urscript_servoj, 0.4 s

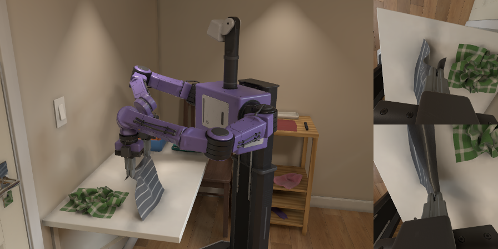R joints 113 32 72 112 -46 -93 54, 427 -66 969, 1 0 -100, 75 -66 0, 2. L joints 86 24 102 81 42 123 -118, 555 78 969, 0 0 -100, 75 -66 0, 2. Torso joints 726. Base. Camera 953 1180 1526, -48 -82 -31, -86 50 0
servoj([1.9807, 0.5623, 1.2523, 1.9516, -0.7967, -1.6271, 0.9456]) # right
rq_move(249) # right
servoj([1.4960, 0.4120, 1.7726, 1.4087, 0.7303, 2.1411, -2.0559]) # left
rq_move(249) # left
set_torso([0.726])
set_base([0.000, 0.000, 0.0000])

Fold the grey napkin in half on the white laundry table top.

servoj([2.0283, 0.6880, 1.2493, 1.9673, -0.7356, -1.7085, 0.8746]) # right
rq_move(247) # right
servoj([1.5626, 0.2542, 1.7579, 1.2384, 0.7446, 2.1668, -2.0749]) # left
rq_move(247) # left
set_torso([0.727])
